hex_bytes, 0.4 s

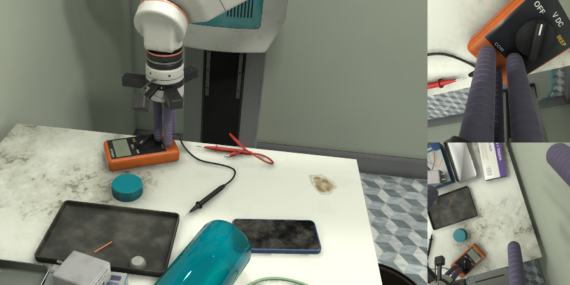R -358 170 656, -16 81 -56, -91 -35 -24, 116. L -68 536 792, 1 100 -1, -98 1 18, 14. Camera 579, 3 57 82, 100 -5 0

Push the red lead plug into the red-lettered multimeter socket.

800800800800800800000800804747800800800DFF
